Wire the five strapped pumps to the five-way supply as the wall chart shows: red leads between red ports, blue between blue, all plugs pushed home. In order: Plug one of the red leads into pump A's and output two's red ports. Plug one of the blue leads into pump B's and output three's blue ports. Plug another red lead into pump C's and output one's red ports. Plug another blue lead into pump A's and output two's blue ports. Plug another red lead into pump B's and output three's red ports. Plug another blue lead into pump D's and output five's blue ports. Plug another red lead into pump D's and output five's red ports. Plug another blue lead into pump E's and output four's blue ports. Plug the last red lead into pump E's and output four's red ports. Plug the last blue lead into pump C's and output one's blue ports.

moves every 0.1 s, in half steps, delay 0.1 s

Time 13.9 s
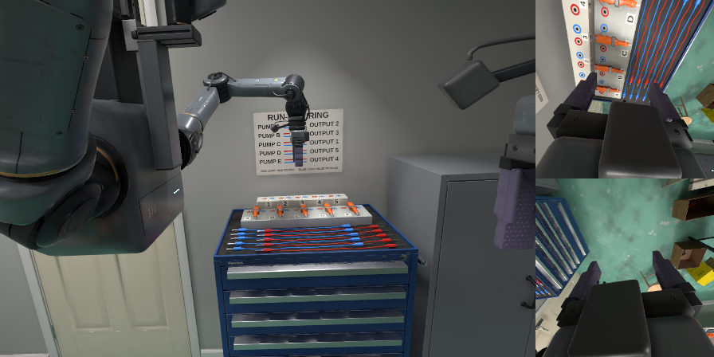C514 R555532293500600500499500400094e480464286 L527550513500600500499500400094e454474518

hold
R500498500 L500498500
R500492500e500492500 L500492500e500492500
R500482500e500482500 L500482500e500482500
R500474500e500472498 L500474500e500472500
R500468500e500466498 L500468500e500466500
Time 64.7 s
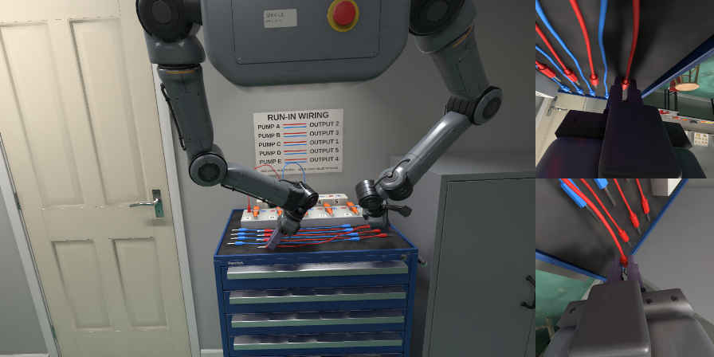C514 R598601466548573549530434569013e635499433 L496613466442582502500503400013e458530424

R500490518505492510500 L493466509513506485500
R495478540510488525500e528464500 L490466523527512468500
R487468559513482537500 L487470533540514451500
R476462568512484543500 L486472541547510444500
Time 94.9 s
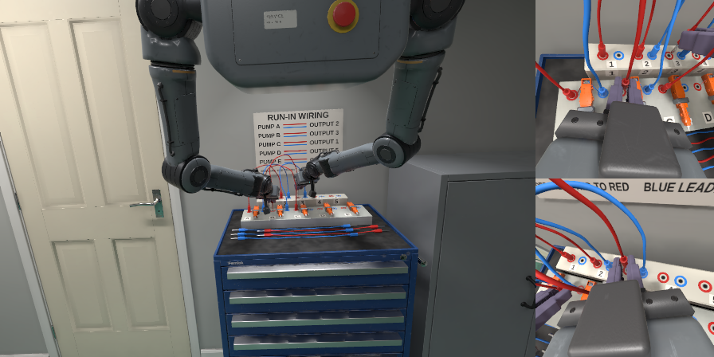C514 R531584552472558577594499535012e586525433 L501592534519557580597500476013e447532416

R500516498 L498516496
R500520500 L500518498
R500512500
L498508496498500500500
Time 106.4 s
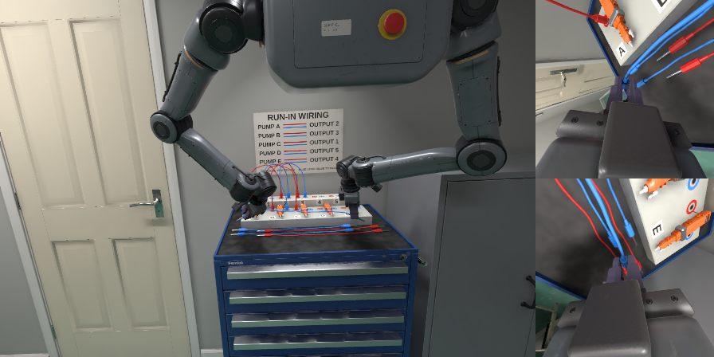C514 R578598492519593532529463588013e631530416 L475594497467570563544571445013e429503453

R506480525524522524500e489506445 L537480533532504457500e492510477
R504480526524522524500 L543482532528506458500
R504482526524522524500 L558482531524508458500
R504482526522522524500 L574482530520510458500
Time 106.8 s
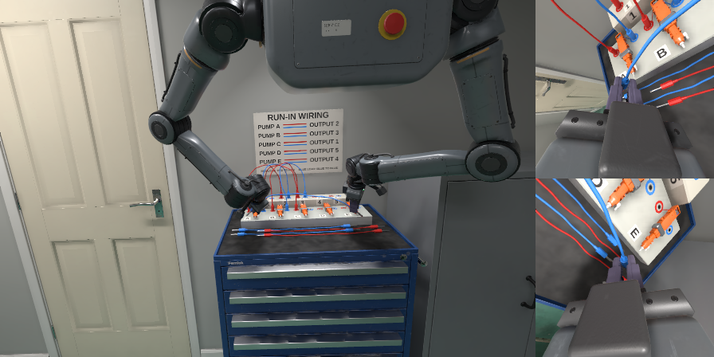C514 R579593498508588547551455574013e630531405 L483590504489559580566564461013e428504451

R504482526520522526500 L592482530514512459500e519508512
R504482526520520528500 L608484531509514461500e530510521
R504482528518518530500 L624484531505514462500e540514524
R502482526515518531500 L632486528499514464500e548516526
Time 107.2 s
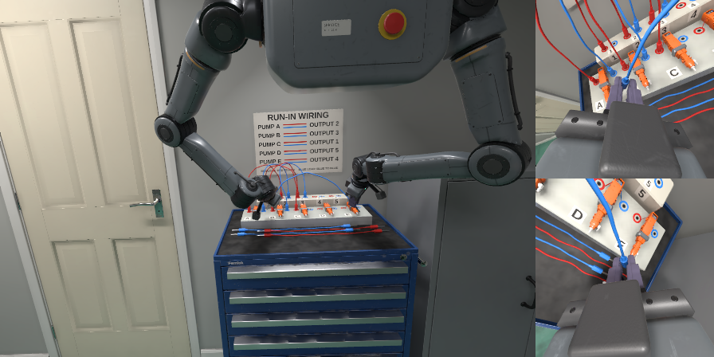C514 R580589504501580560571457556013e626531396 L502586511514548586581545462013e433507453

R502482528515516533500 L636486528493514469500e552514531
R502482528515514535500 L634486526488514473500e552510531
R502482528513510537500 L628486525484512477500e548502530
R500484528511508537500 L616490526477512482500e544496530
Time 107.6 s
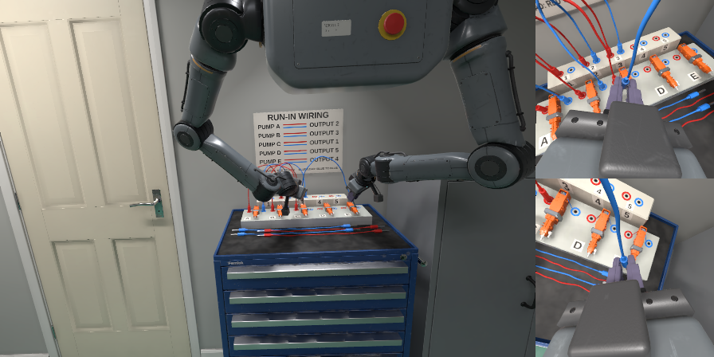C514 R581585510489571569587472542013e623531391 L533583517534546582585522452013e444510459

R500486528511506537500 L602494533475512488500e539492532
R500488524509502535500 L589496540475510492500e541490532
R501492516506500525500 L583500561480508494500e560494531
R501496508505500512500 L579506583488504497500e582496531
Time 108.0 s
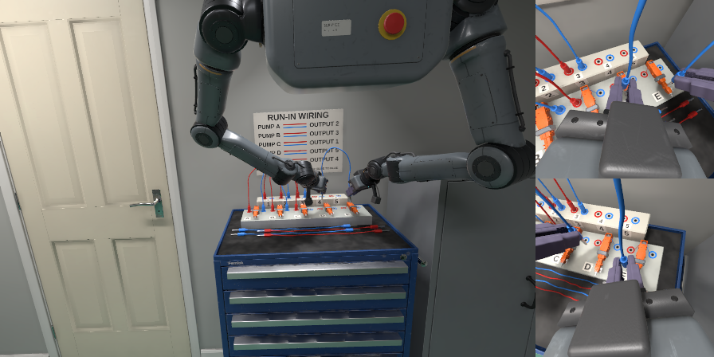C514 R581582516474560575593495536013e623531391 L556581525546554570582504443013e455509466

R500502504501500506500 L570510590
R502504500 L563510586
R500502500 L550506573500500502500
R500502500 L537504555
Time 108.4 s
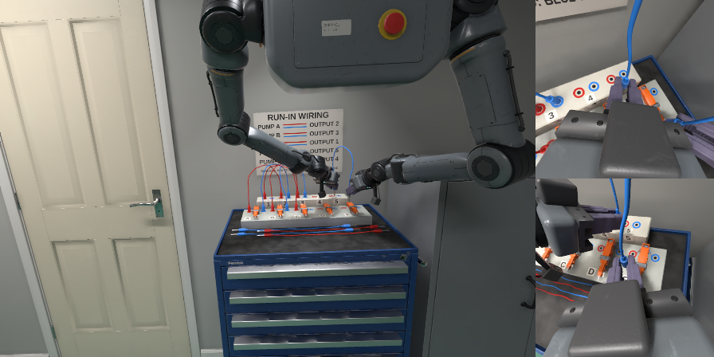C514 R581582517470557576593500536013e623531391 L573583544548557566581499442013e475509471

L520504530
hold
hold
hold
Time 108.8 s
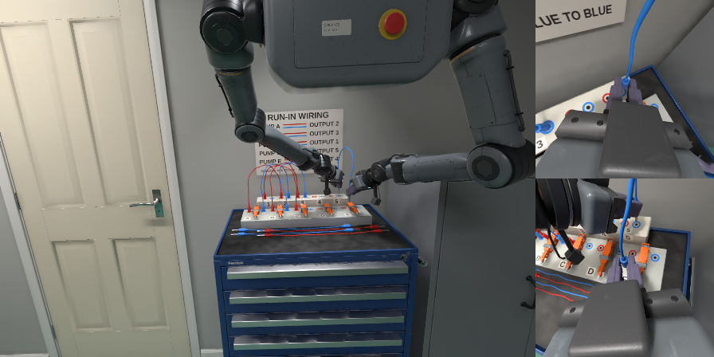C514 R581582517470557576593500536013e623531391 L578584551548558566581500442013e485508472

hold
hold
hold
L500504500500500498500
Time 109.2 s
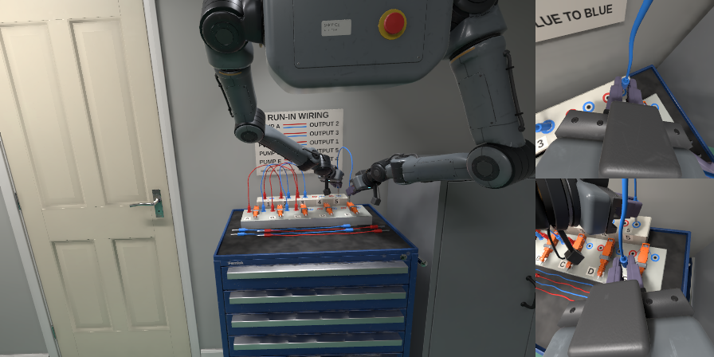C514 R581582517470557576593500536013e623531391 L578584551548558566581500442013e485508472

L500510502
L500516500
L502518498
L500514500
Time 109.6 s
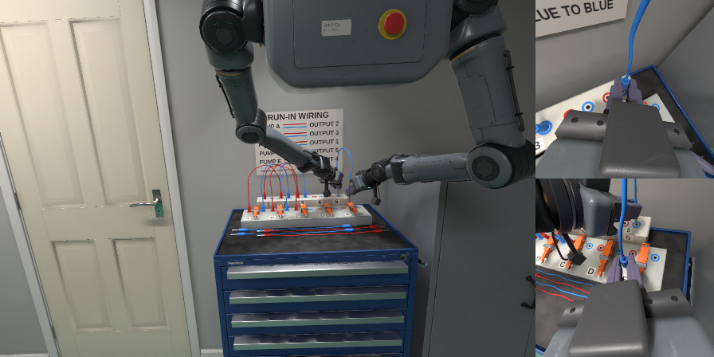C514 R581582517470557576593500536013e623531391 L578586551548557566581499442013e487509471

hold
hold
hold
hold
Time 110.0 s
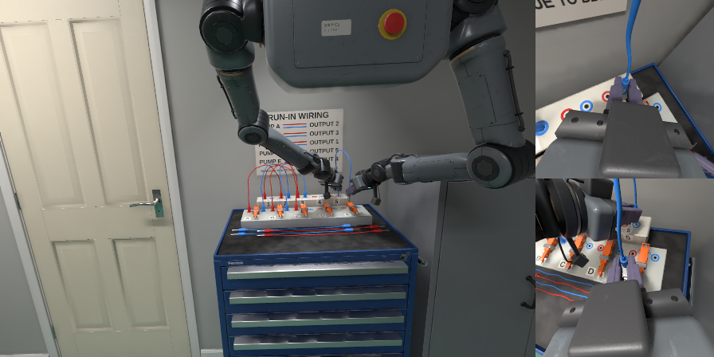C514 R581582517470557576593500536013e623531391 L578588551548557566581499442013e488509470

hold
L498512500498500500500
L498524498498500502500
L498532498
L496538496498500502500
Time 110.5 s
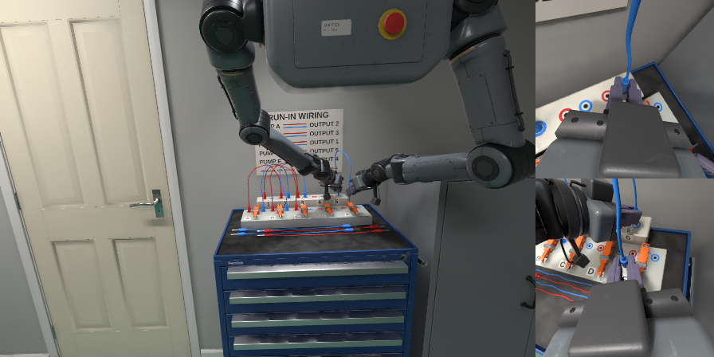C514 R581582518470557576593500536013e623531391 L578589551548558566581499442013e490509470

L495538494496500504500
L493538491494500505500
L495528494
hold
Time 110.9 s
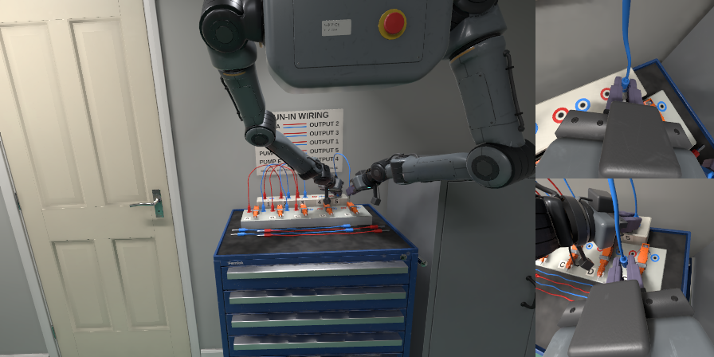C514 R581582518470557576593500536013e623531391 L578593551548557566581499442013e494511468

L496516496496500504500
L498506498498500502500e504496504
L498504498e504494504
Le504496502
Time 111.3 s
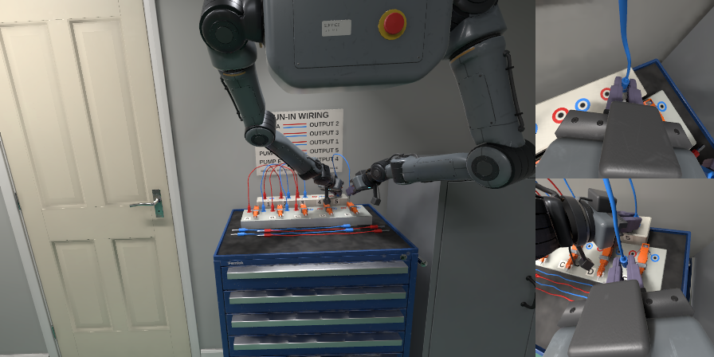C514 R581583518470557576593500536013e623531391 L578593551549557566581499441013e494510468

hold
hold
hold
L498504498500500500515
L498504498500500500508
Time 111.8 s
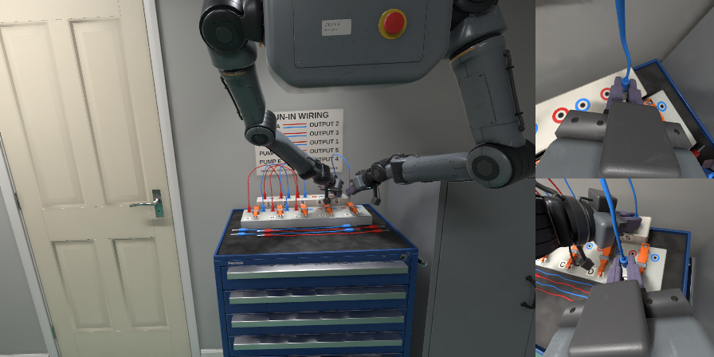C514 R581582518470557576593500536013e623531391 L578593551549557566581499441013e494510468

hold
hold
hold
hold
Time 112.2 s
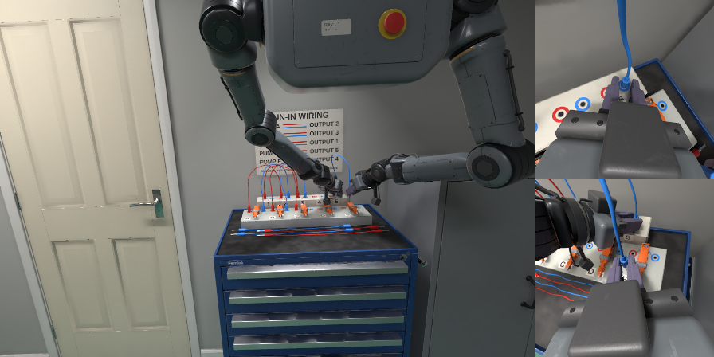C514 R581582517470557576593500536013e623531391 L578594551549557566581499441021e494510468

L495500492
L482498476
L468496457
L455494440
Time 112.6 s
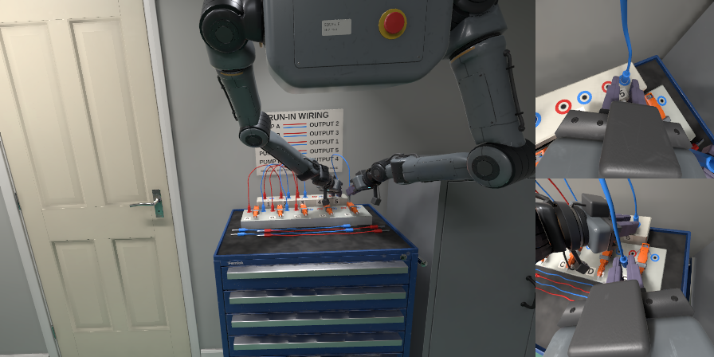C514 R581582517470557576593500536013e623531391 L575593547548557566581499442021e489511468

R492502505 L446492425e400506493
R481502512 L439490416500500500500e401500489
R468504525 L440486423e409498484
R461512535 L448480433e423494483
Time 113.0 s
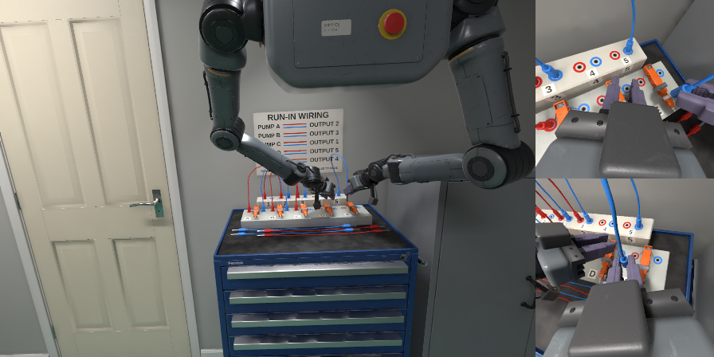C514 R578583520470557576593500536013e622531393 L563591530548558566581499442021e467512466

R464522543 L461470459500500500500
R472536548 L475460484
R482540545 L488466499
R487530533 L496484504
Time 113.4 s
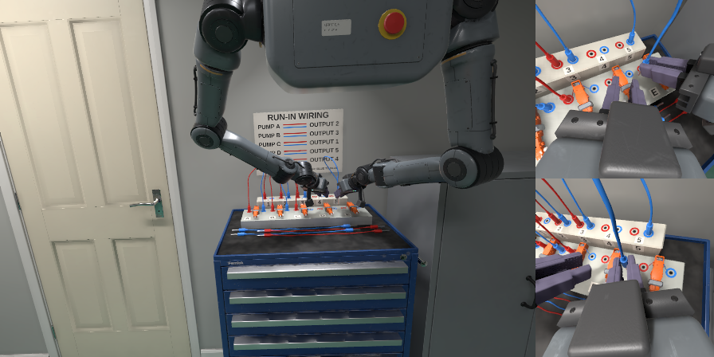C514 R571589529470557576593500536013e615534403 L555584523548558566581499442021e453510464

R492520519
hold
hold
hold
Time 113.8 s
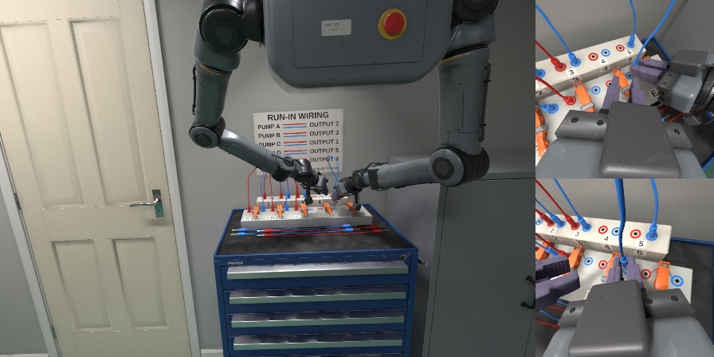C514 R569593533470557576593500536013e612534409 L555583523548558566581499442021e452509464

hold
hold
hold
R500500498
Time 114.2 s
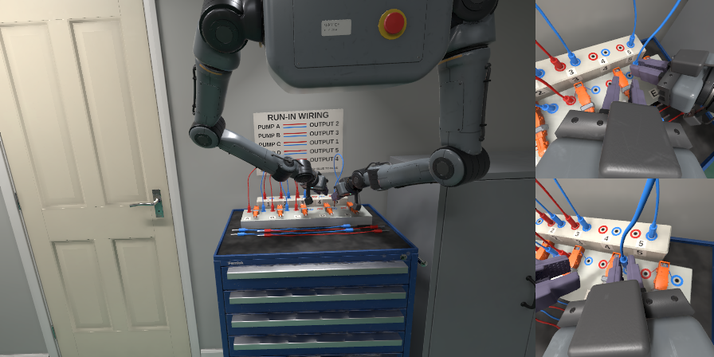C514 R569592533470557576593500536013e612534409 L555583523548558566581499442021e452509464

hold
hold
hold
R500506502502500498500
R498510504
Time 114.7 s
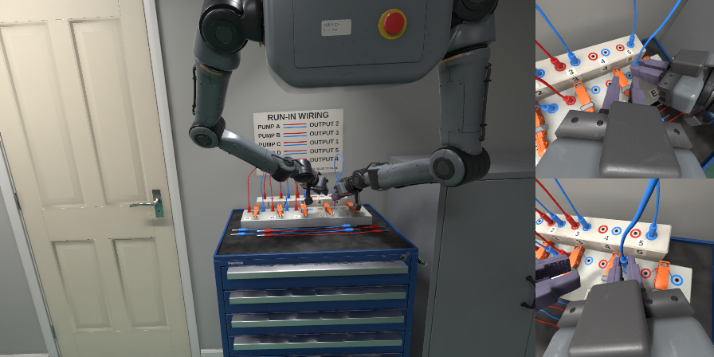C514 R569592533470557576593500536013e612534408 L555583523548558566581499442021e452509464

R498516504
R500520502
R502512500
hold
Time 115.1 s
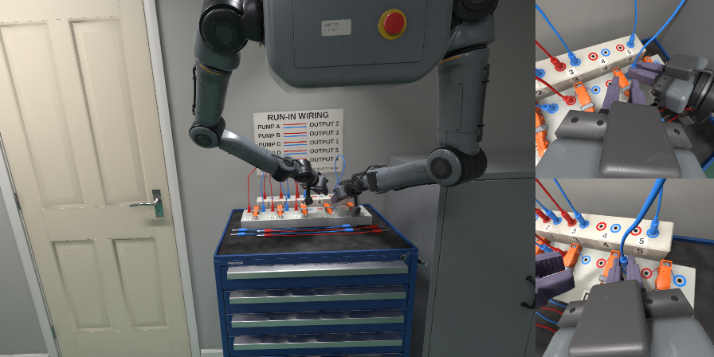C514 R569596533471557577593499536013e612535410 L555583523548558566581499442021e452509464

hold
hold
hold
hold
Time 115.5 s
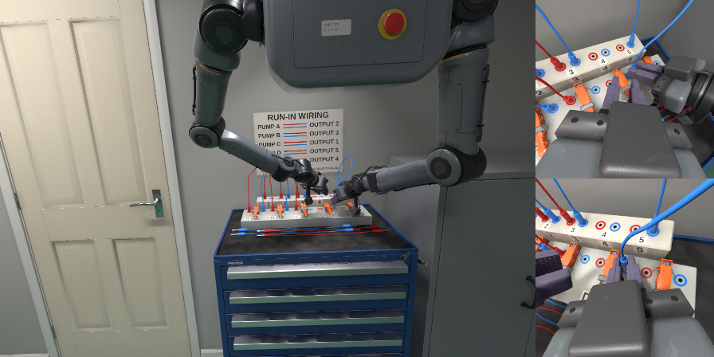C514 R569596533471557577593499536013e612535410 L555583523548558566581499442021e452509464

hold
R500512498
R500526498498500498500
R502534496496500498500
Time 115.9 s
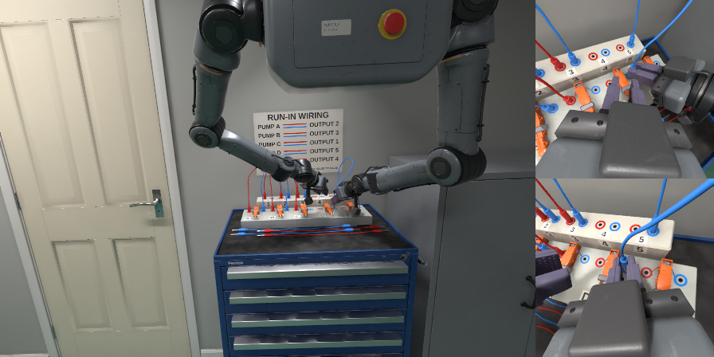C514 R569597533470557577593499536013e611535410 L555583523548558566581499442021e452509464

R502536496
R503538494494500497500
R503534492
R503526492492500497500
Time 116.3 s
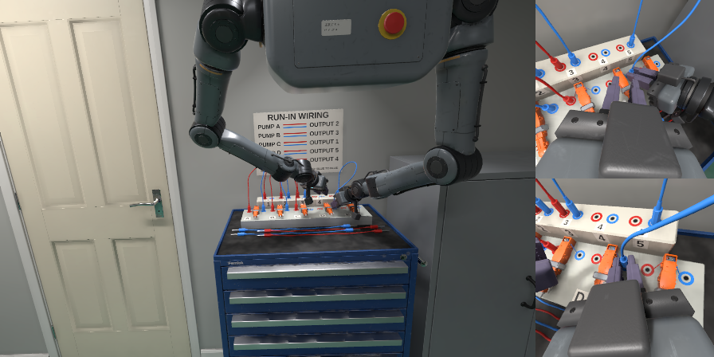C514 R569602533470556577593499537013e611534412 L555583523548558566581499442021e452509464

R503524492
R502516496494502497500
R500506498498502498500
R500504500
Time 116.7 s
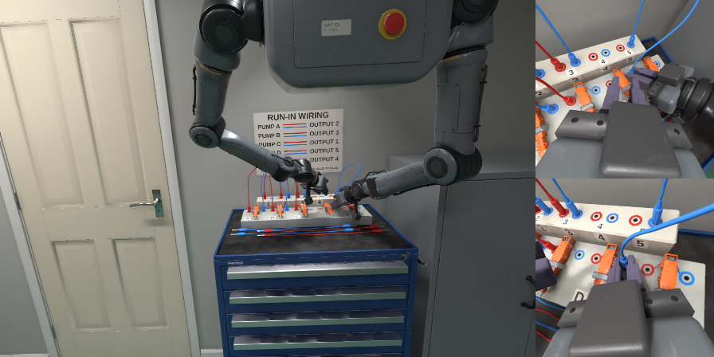C514 R569602533470556577593499537013e611535412 L555583523548558566581499442021e452509464

hold
hold
R500500500500500500500
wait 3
R500500500500500500514
R500500500500500500508
hold
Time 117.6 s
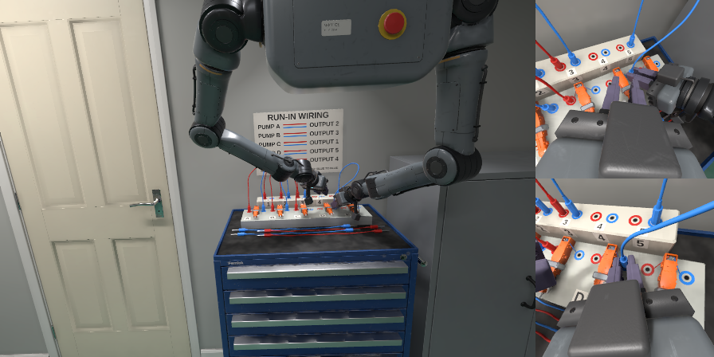C514 R569602533470556577593499536013e610535412 L555583523548558566581499442021e452509464

hold
hold
hold
hold
R503494492498500500500
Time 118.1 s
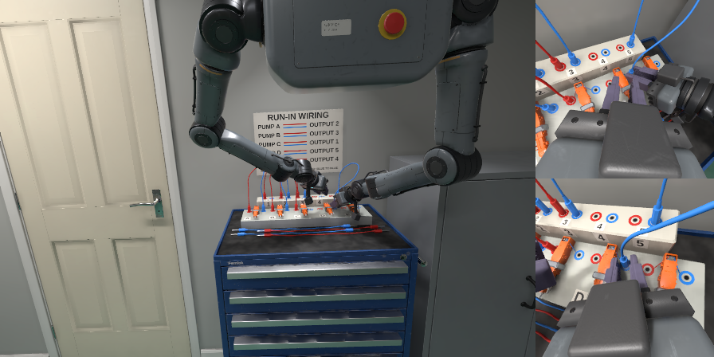C514 R569602533471556577593499536021e610535412 L555583523548558566581499442021e452509464

R506486480
R511480471 L500500498
R513474469 L498500498
R515472467500498496500 L496500498506500503500
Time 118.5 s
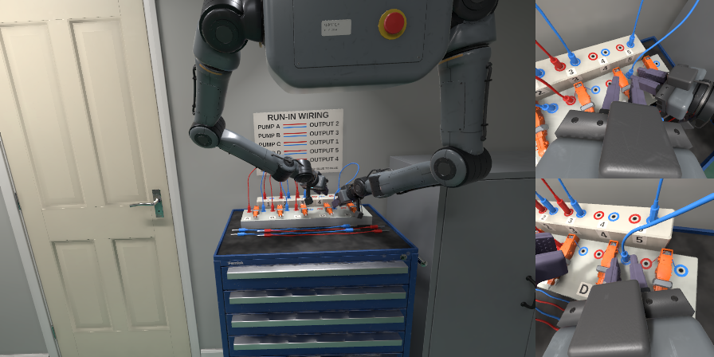C514 R571598529471557577593500536021e612534407 L555583523548558566581499442021e452509464

R515472463499498492500 L492500495511500507500
R520482460494496479500 L481500484523500516500
R519492462491494467500 L468498477538500527500
R523498462486492459500 L456500470541500538500
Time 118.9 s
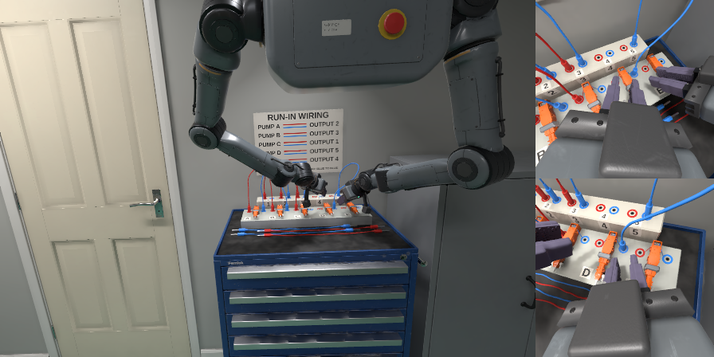C514 R575593520476563574592489539021e617533399 L552583520543553573580515442021e452510463

R525504462482488456500 L451502468538500545500e530512501
R525506464482486454500 L449506467530500551500
R527508464480484454500 L446508469519500556500
R525510464476482456500 L443512467505500559500e505514484
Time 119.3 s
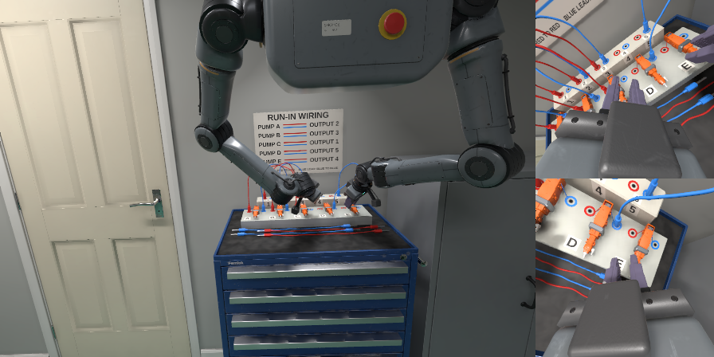C514 R580594512493577563579466550021e622532397 L541584513527545585567555450021e457512463

R527510466474482456500 L445514467495498558500e501510488
R527510466472480457500 L442518469487498557500e504500502
R527512466469478459500 L440522471477498558500e503492512
R529512468469478459500 L438524469467496557500
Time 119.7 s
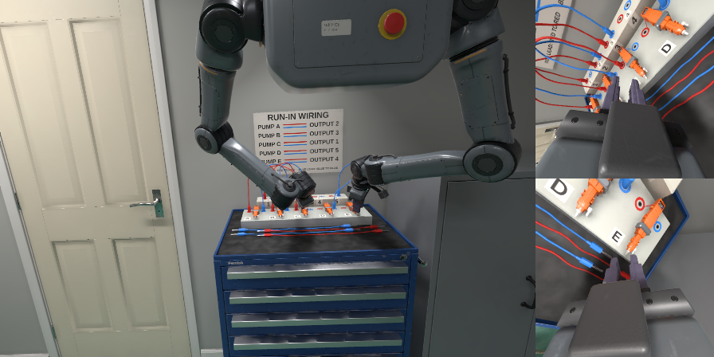C514 R586596503512588547557455569021e630531406 L528587506504557582537575446021e457514462

R529514468467478461500 L436526468461496555500
R529516468463478463500 L436530468453496552500
R527516470461476463500 L434532468448496550500
R529516470461476464500 L432534470442494543500
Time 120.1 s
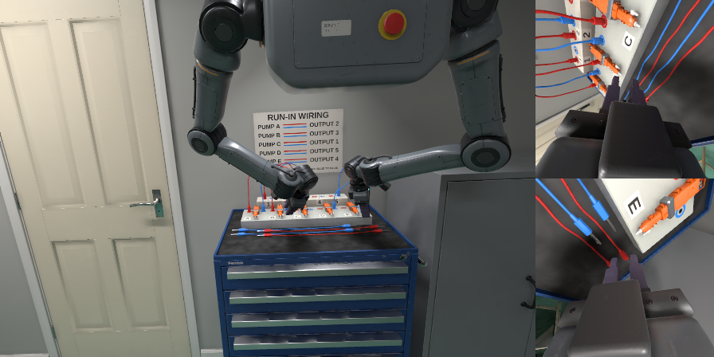C514 R592599496532591527530463588021e636528420 L514594498474576559509563423021e453514459

R528516472461478466500 L432534472438494539500
R524518474460478470500 L436538472437494533500
R522520478464480473500 L442538477439492527500
R518524481474486480500 L458538480454494520500
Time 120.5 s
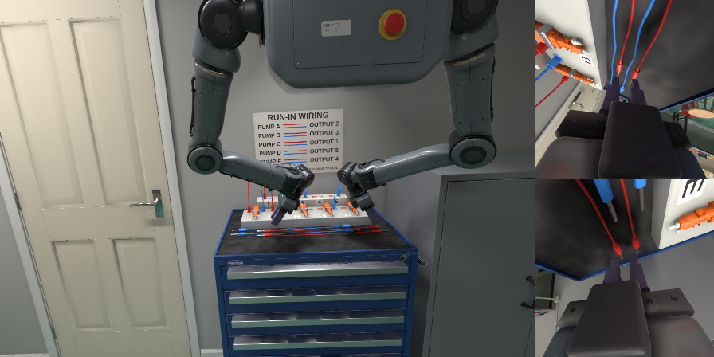C514 R598603490551586508507487599021e633527428 L499602492449584519500521402021e454525441

R509526489483492488500 L477534490473498510500
R505520494492496495500 L490522495488498505500
L498508500
R502500500500500500500
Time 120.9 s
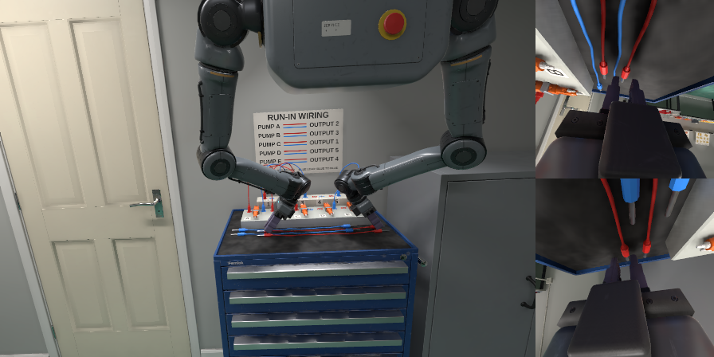C514 R600608488558582502500497600021e629528430 L494608490442582501501502400021e462529437

R500500500
L500500500
R500504502 L500502498500502498500
R498508502500502500500 L500506498500504498500
R498514502 L500512498500504500500
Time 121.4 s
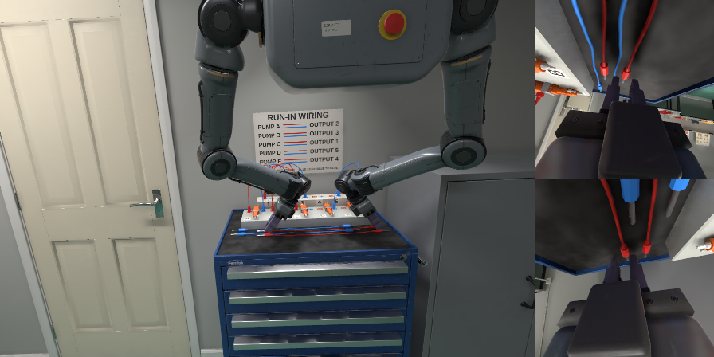C514 R600608488558582502501497600021e629528430 L494608490443582502501503400021e462529437

R500518502 L500518498
R500518500 L500520496
R498516500500500502500 L501516494
R500512500 L500510496
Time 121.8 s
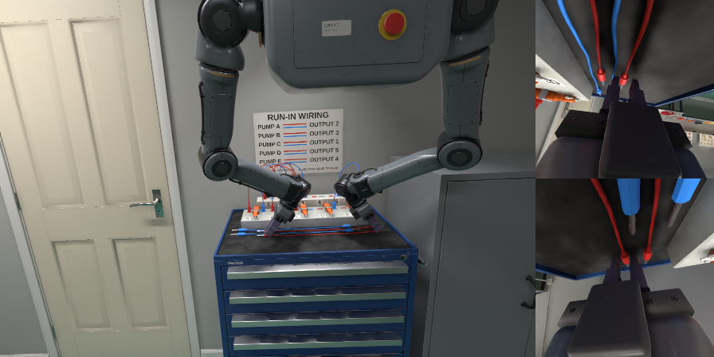C514 R600612488558582501501497600021e627529431 L494612489443582503499502400021e463529436

hold
hold
R500502500500500500479 L500500500500500500479
hold
hold
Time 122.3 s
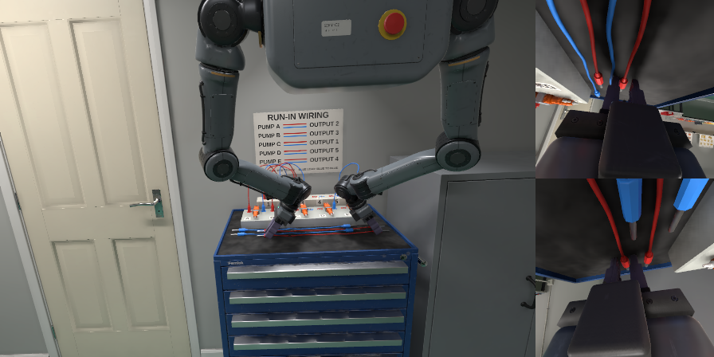C514 R600613488557582501502497600021e626529430 L494613488443582503499503400021e464530435

hold
hold
hold
R502500502
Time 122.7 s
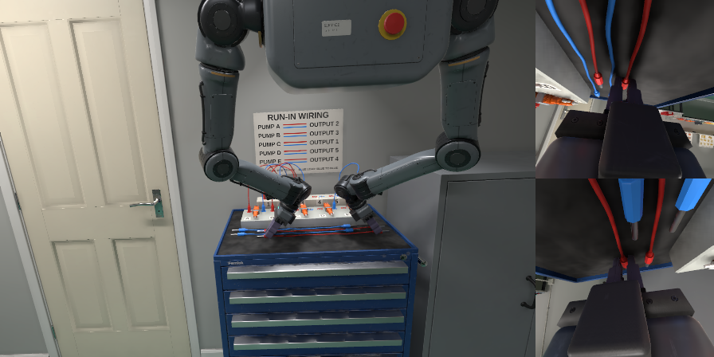C514 R600613488557582501502498600012e626529430 L494613488443582503499503400013e464530435

R502486502504500502500 L500484502506500499500
R500468504510502505500 L499462506512498495500
R499462512523506512500 L499452514529496486500
R500466522538510521500 L500450522548492478500
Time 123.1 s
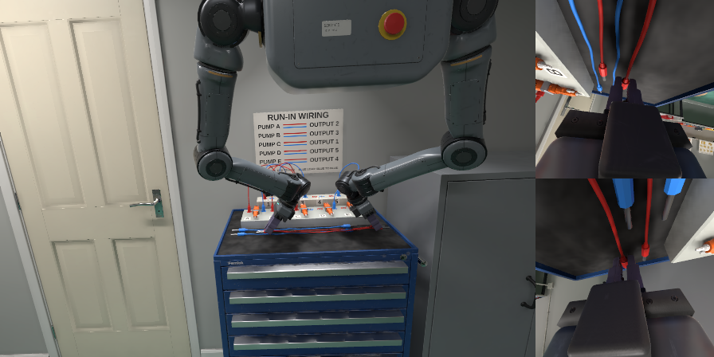C514 R600609489554584505503492600012e629528430 L494608490446584509500511401013e460529436

R502472528546514530500 L502456526559484469500
R499474534549516534500 L503460530561478463500
R497476536549518538500 L505462533558476457500e451472506
R497476536545520542500 L509464535550474452500e466488481
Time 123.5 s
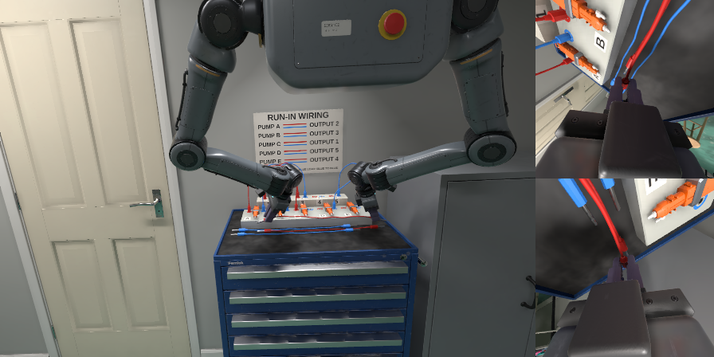C514 R600602496536588531520461590012e641525423 L495598496464584541521550416013e443522438

R497474536538520545500 L517470534543472449500e477502460
R493474538536518547500 L525472538537470447500
R491472539532520549500 L541474540531472444500
R487472539528520551500 L559476537527476444500
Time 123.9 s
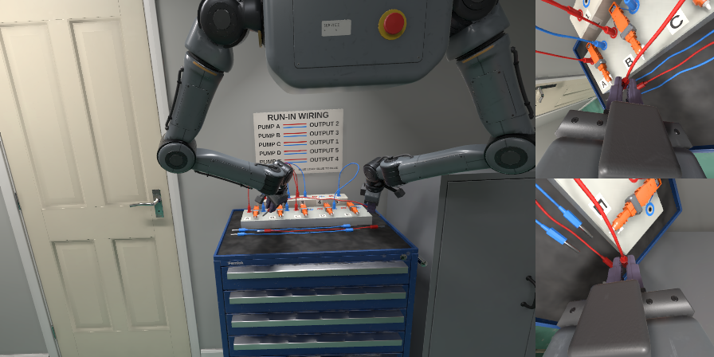C514 R598596504511584553549449571012e641526405 L499591504485578561560556443013e438521430

R479470538522516552500 L585478539523480444500e534524475
R473468538519516554500 L611480542517484443500e553528489
R466466541515514556500 L627482543513490445500e569530496
R460464541513512557500 L635484540510494449500e576528503
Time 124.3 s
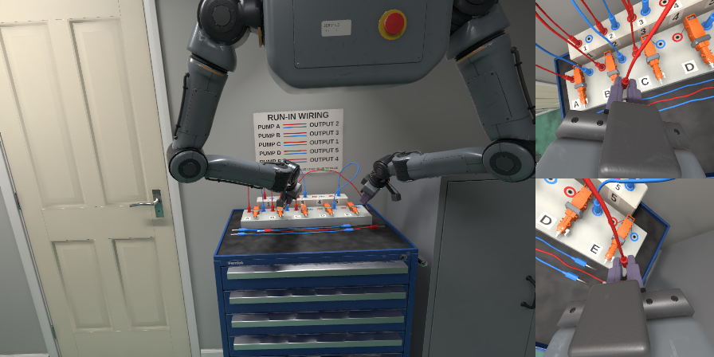C514 R593589513487574566576465554012e634528395 L520586513507569572587532461013e446527424

R460464547509510555500 L627488541508500455500e571520510
R461468553506508549500 L609494544507504460500e561512515
R454480570505506537500 L577506543505504470500
R450496588502504520500 L549520540501504484500
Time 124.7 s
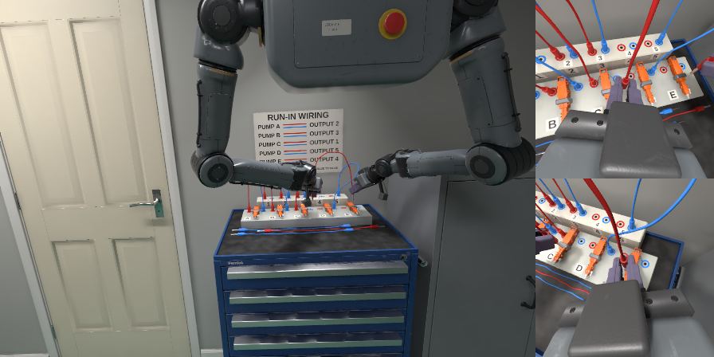C514 R584582524466560572588494547012e627531398 L546584523528559576593504463013e461531426

R448504596501500510500 L529528539501504494500
R452506592 L521532536
R461508575 L514528527
R469508560 L508522521
